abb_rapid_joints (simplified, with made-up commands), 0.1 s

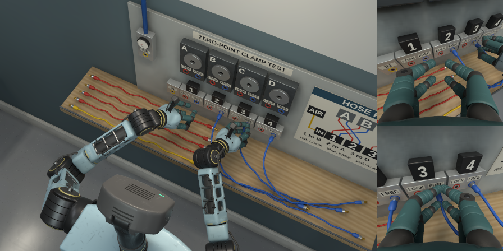R joints 27 -7 -32 92 -40 -69 137, 640 -71 143, 90 -22 -37, -24 -97 -1, 0, tips 19 -2 131, 19 7 133, -19 11 133, -19 -6 132. L joints 32 32 -29 114 33 -66 107, 596 119 175, 76 -37 -53, -43 -90 0, 16, tips 19 17 131, 19 -16 131, -19 -16 131, -19 17 131. Torso joints 711. Base. Camera -234 -261 1559, 48 22 -85, 44 -90 2
T_ROB_R: MoveAbsJ [26.5,-7.3,-32.0,91.6,-40.1,-69.1,136.9], v10, fine, tool0;
T_ROB_R: g_MoveTo 0.0;
T_ROB_R: Set_thumb [18.6,-1.8,131.2];
T_ROB_R: Set_index [18.6,6.7,133.2];
T_ROB_R: Set_middle [-18.6,10.7,132.8];
T_ROB_R: Set_ring [-18.6,-6.1,132.2];
T_ROB_L: MoveAbsJ [32.5,31.9,-29.0,113.7,33.1,-65.8,106.9], v10, fine, tool0;
T_ROB_L: g_MoveTo 16.4;
T_ROB_L: Set_thumb [18.6,16.5,130.9];
T_ROB_L: Set_index [18.6,-16.1,130.9];
T_ROB_L: Set_middle [-18.6,-16.1,130.9];
T_ROB_L: Set_ring [-18.6,16.7,131.2];
Set_torso [711.2];
Set_base [0.0,0.0,0.0];

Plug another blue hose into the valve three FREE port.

T_ROB_R: MoveAbsJ [28.5,-7.6,-31.1,87.9,-39.8,-66.9,137.8], v150, fine, tool0;
T_ROB_R: Set_thumb [18.6,30.5,105.4];
T_ROB_R: Set_index [18.6,-40.4,88.2];
T_ROB_R: Set_middle [-18.6,-37.1,90.0];
T_ROB_R: Set_ring [-18.6,39.9,89.0];
T_ROB_L: MoveAbsJ [32.7,31.7,-29.2,113.0,33.2,-65.6,106.6], v30, fine, tool0;
T_ROB_L: g_MoveTo 17.3;
T_ROB_L: Set_thumb [18.6,16.9,131.5];
T_ROB_L: Set_index [18.6,-17.0,131.4];
T_ROB_L: Set_middle [-18.6,-17.0,131.4];
T_ROB_L: Set_ring [-18.6,16.7,131.5];
Set_base [-0.1,0.0,0.0];
